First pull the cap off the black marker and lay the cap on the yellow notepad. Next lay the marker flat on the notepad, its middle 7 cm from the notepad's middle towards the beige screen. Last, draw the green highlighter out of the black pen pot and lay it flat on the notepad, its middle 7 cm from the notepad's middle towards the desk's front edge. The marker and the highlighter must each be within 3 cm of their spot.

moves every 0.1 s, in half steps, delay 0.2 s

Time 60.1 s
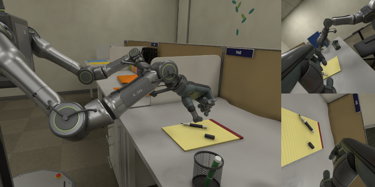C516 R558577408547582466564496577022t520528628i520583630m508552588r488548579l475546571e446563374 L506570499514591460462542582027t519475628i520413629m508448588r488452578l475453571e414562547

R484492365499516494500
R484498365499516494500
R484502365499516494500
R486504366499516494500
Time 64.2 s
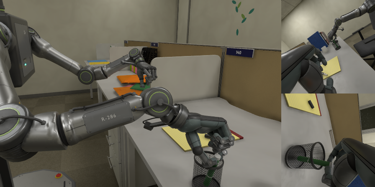C516 R552584356544578455578491561002t521540627i522568629m507552585r488548575l475547568e427555344 L506570499514591461462542582027t519475628i520413629m508448588r488452578l475453571e414562547

R498390499t502511495m500500496r500500497l500500497
R497396501i502488494m500500496r500501497l500500497
R497414501m500500496r500501497
R497440501m500500497r500501497l500501497
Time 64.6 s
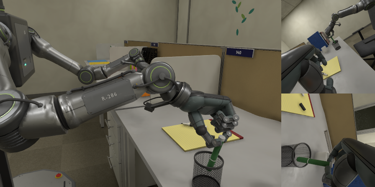C516 R552568355544577455578491561002t521540627i522568630m507552580r489548572l475548565e429546340 L506570499514591461462542582027t519475628i520413629m508448588r488452578l475453571e414562547

R497466501m500501498r499501497
hold
Rm500502498r499502499l500501499
hold
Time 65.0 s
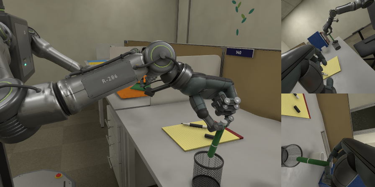C516 R552559355544578455578491561002t521540627i522568630m507552576r488549568l474549561e431539338 L506570499514591461462542582027t519475628i520413629m508448588r488452578l475453571e414562547

hold
R495506526514512500500
R493518551531524501500
R493530577544534503500
R492534588551540503500
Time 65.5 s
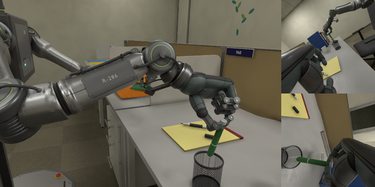C516 R552560356543579457580488558003t521540627i522568630m507554574r488551567l474549561e431539338 L506570499514591461462542582027t519475628i520413629m508448588r488452578l475453571e414562547

R492538595555544503500
R491540597558546503500
R491542597560546504500
R488542598560546504500
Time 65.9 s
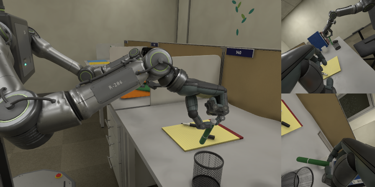C516 R551567371533590473591476533003t521540627i522568630m507554574r488551567l474549561e433547345 L506570499514591461462542582027t519475628i520413629m508448588r488452578l475453571e414562547

R488544598560548504500
R488548602558548503500
R488556605558548503500
R487562611558546503500
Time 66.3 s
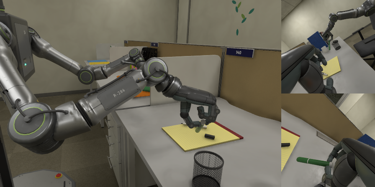C516 R549575388528596497596472498003t521540627i522568630m507554574r488551567l474549561e435557354 L506570499514591461462542582027t519475628i520413629m508448588r488452578l475453571e414562547

R486570613558544503500
R486576615555544503500
R485582617553542504500
R483584616551540503500
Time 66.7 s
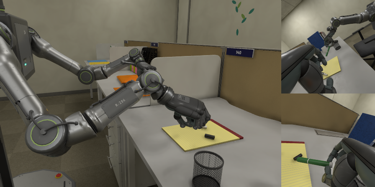C516 R548586407529593522592480465003t521540627i522568630m507554574r488551567l474549561e435570367 L506570499514591461462542582027t519475628i520413629m508448588r488452578l475453571e414562547

R484580604544534503500
R486574587535528502500
R490562558523520501500
R493554536514512500500
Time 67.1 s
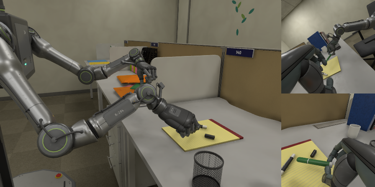C516 R546599427534585540581495442003t521540627i522568630m507554574r488551567l474549561e431583383 L506570499514591461462542582027t519475628i520413629m508448588r488452578l475453571e414562547

R495546516
R496542507t501508497i501491495r500501499
R497530501t500503499i500497499r500500499
R497516501t500499500i501500500r500499500
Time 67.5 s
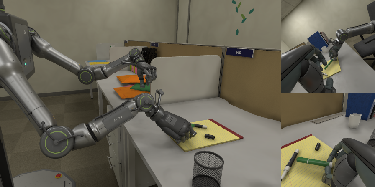C516 R545608433537581545577500436003t521540627i522568630m507554574r488551567l474549561e428589392 L506570499514591461462542582027t519475628i520413629m508448588r488452578l475453571e414562547

Ri500501500
hold
Rt500500499i500501499r500501500
Rt500497499i500503499
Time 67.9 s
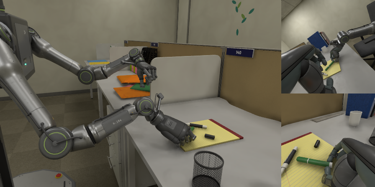C516 R545612433537581545577500436006t521538628i522569630m507554574r488550567l474549560e427590393 L506570499514591461462542582027t519475628i520413629m508448588r488452578l475453571e414562547

Rt500493500i499509499m500499504r500499502l501498502
Rt499490501i498512500m500499507r500498506l500499503
Rt500494501i499508500m500499507l500500505
Rt500499500m500500507r500499510l501499506
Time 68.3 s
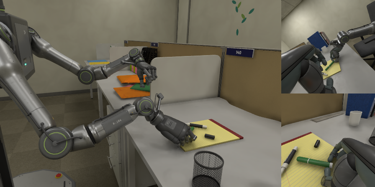C516 R545612433537581545577500436014t520533627i521576629m507553577r488549568l474548562e426590393 L506570499514591461462542582027t519475628i520413629m508448588r488452578l475453571e414562547

Rt500501500m500499508r500499509l501498507
Ri500498500m500499505r500500504
R499484502t500500503i500500502r500501501
R499456502t499494511i498506510
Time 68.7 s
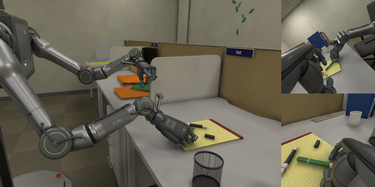C516 R545611433537581545577500436019t520530628i521581629m507552587r488547579l475546570e427590393 L506570499514591461462542582027t519475628i520413629m508448588r488452578l475453571e414562547

R493424493497496498500t498486517i497515516m500500501
R482400481491488496500t498485514i498516514r500500499
R467390464481478492500
R450390448473466487500
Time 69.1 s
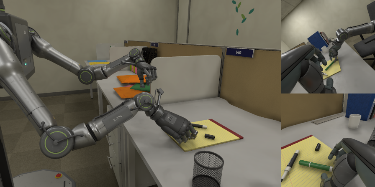C516 R545604432537581544578499437035t519519643i518593644m507552588r488548579l475546571e428588392 L506570499514591461462542582027t519475628i520413629m508448588r488452578l475453571e414561547

R439394436465456484500i500501500
R433396432462452482500t500498500
R435406435463454483500
R443420445468460486500
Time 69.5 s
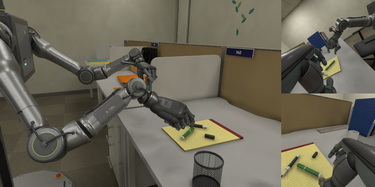C516 R537587423536585538587484454044t518513647i518599648m507552589r488548579l475546571e428583377 L506570499514591460462542582027t519475628i520413629m508448588r488452578l475453571e414562547

R459442461478472490500
hold
R488486492496492499500
hold
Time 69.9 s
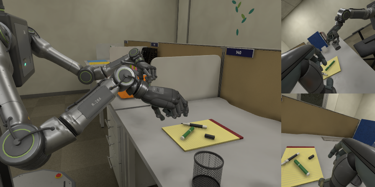C516 R529575414535588530593471476046t518511647i518600648m507552589r488548579l475546571e423572357 L506570499514591460462542582027t519475628i520413629m508448588r488452578l475453571e414562547

hold
R497496501
hold
hold
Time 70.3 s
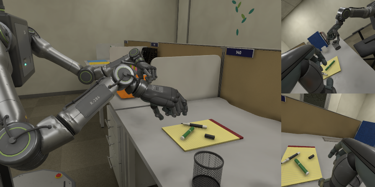C516 R528574414535589530593471478046t518511647i518600648m507552589r488548579l475546571e423570354 L506570499514591461462542582027t519475628i520413629m508448588r488452578l475453571e414561547

hold
hold
R497496501
hold
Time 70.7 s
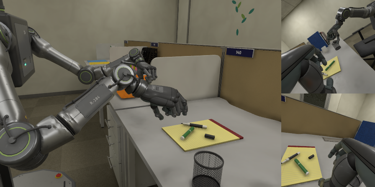C516 R528574414535589530593471478046t518511647i518600648m507552589r488548579l475546571e423570354 L506570499514591461462542582027t519475628i520413629m508448588r488452578l475453571e414561547

hold
hold
hold
hold
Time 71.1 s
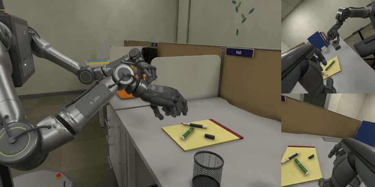C516 R528574414535589530593471478046t518511647i518600648m507552589r488548579l475546571e423570354 L506570499514591461462542582027t519475628i520413629m508448588r488452578l475453571e414561547

done
